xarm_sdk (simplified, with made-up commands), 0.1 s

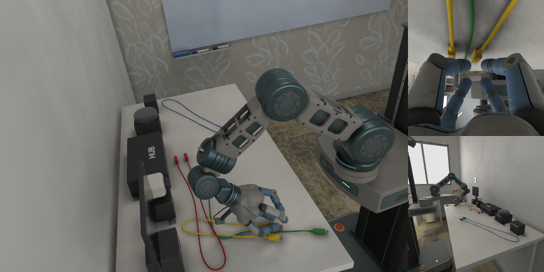R 412 106 43, -70 16 -69, -64 -58 51, 29, tips 0 -24 157, 25 0 157, 0 24 157, -24 0 157. Base. Camera 705 646 778, -18 -80 -57, -94 31 -13
arm.set_servo_cartesian([412.4, 105.5, 43.4, 143.8, 30.6, -68.2])
arm.set_gripper_position(155)
arm.move_thumb(0.0, -24.5, 156.9)
arm.move_index(24.8, 0.0, 157.1)
arm.move_middle(0.0, 23.9, 157.3)
arm.move_ring(-24.4, 0.0, 157.0)
base.move(0.0, 0.0, 0.0)

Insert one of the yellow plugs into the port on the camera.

arm.set_servo_cartesian([412.4, 105.5, 33.3, 143.8, 30.6, -67.2])
arm.set_gripper_position(128)
arm.move_thumb(0.0, -23.5, 156.9)
arm.move_index(22.8, 0.0, 156.1)
arm.move_middle(0.0, 21.9, 156.3)
arm.move_ring(-23.4, 0.0, 156.0)
